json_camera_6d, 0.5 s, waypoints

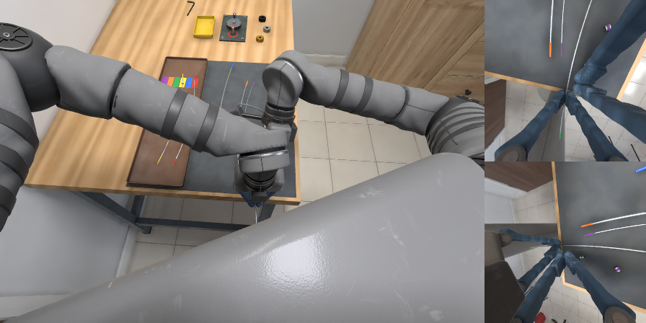R 56 41 616, -13 84 53, -3 -54 84, 0. L 34 98 621, 0 46 89, 100 -1 0, 1. Camera 605, 0 -47 -89
{"right": {"position": [0.056, 0.041, 0.616], "rotation": [-0.991, -0.097, -0.097, -0.029, -0.539, 0.842], "gripper": 0.000}, "left": {"position": [0.034, 0.098, 0.621], "rotation": [-0.008, -0.886, 0.463, 1.000, -0.008, 0.003], "gripper": 0.001}}

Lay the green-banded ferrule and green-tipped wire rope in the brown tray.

{"right": {"position": [0.116, 0.023, 0.625], "rotation": [-0.904, -0.184, -0.386, -0.126, -0.748, 0.652], "gripper": 0.018}, "left": {"position": [0.034, 0.060, 0.624], "rotation": [-0.009, -0.885, 0.466, 1.000, -0.008, 0.005], "gripper": 0.000}}
